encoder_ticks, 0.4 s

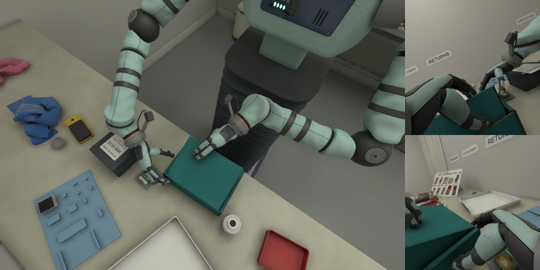R joints 38 37 -49 65 133 -52 -6, 491 -104 65, -37 70 -62, 89 46 0, 68, tips 12 -1 105, 18 80 105, 3 79 105. L joints 34 24 -76 109 -9 -80 127, 400 -50 105, 43 -42 -80, -88 -2 -47, 48, tips 13 -9 105, 18 -67 105, 4 -72 105. Torso joints 344. Base. Camera 611 58 638, -42 -22 -88, -55 83 6
2485,2466,1494,2785,3563,1462,1978,68,12,-1,105,18,80,105,3,79,105,2438,2316,1189,3283,1950,1140,3489,48,13,-9,105,18,-67,105,4,-72,105,344,0,0,2048

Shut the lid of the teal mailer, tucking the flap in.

2485,2467,1494,2786,3562,1462,1978,68,13,-1,105,18,80,105,3,79,105,2427,2311,1214,3299,2044,1127,3452,65,13,0,105,18,-77,105,3,-80,105,344,0,0,2048
